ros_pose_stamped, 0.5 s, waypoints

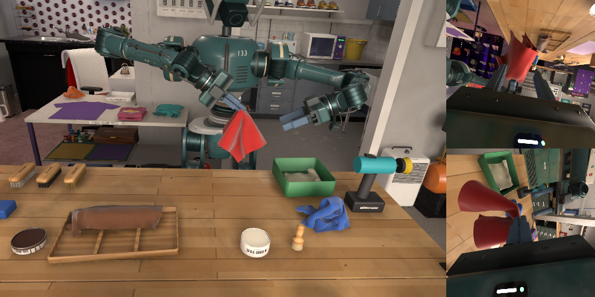R 466 37 323, 1 81 -58, 0 58 81, 2. L 483 174 289, -8 -88 -47, 100 -9 0, 57. Base. Camera 1352 -60 604, -90 5 -43, 3 100 6
right_pose: {position: {x: 0.4655, y: 0.0368, z: 0.3228}, orientation: {x: 0.001, y: 0.890, z: 0.456, w: 0.004}}
right_gripper: {position: 0.0023}
left_pose: {position: {x: 0.4826, y: 0.1736, z: 0.2894}, orientation: {x: 0.632, y: 0.579, z: -0.380, w: 0.346}}
left_gripper: {position: 0.0568}
base: {forward: 0.0000, left: 0.0000, turn_left: 0.000}

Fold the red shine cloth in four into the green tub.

right_pose: {position: {x: 0.4664, y: 0.0310, z: 0.3456}, orientation: {x: 0.001, y: 0.890, z: 0.456, w: 0.003}}
right_gripper: {position: 0.0000}
left_pose: {position: {x: 0.4817, y: 0.1718, z: 0.2935}, orientation: {x: 0.607, y: 0.571, z: -0.402, w: 0.379}}
left_gripper: {position: 0.0482}
base: {forward: 0.0000, left: -0.0003, turn_left: 0.000}
